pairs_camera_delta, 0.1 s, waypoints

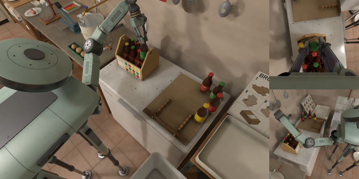R 59 -326 1025, 33 79 51, -79 53 -31, 27. Base. Camera 945, -8 -59 -81

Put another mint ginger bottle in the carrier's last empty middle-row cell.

position x=+6 y=-2 z=+6 rotation rx=+0.5 ry=+0.5 rz=+0.3 grip=-27 | base forward=+0 left=+0 turn_left=+0.0
